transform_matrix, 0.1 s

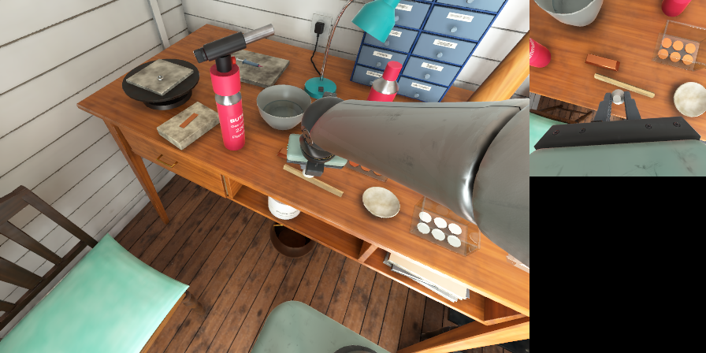R 375 269 100, 40 14 -91, 33 -94 0, 22. Camera -2 185 545, 53 29 -80, 48 -88 0
matrix: 0.856 0.332 0.396 0.375 0.302 -0.943 0.139 0.269 0.420 0.000 -0.908 0.100; gripper: 0.022

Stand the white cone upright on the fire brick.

matrix: 0.840 0.374 0.394 0.363 0.339 -0.927 0.158 0.329 0.424 0.001 -0.906 0.100; gripper: 0.012
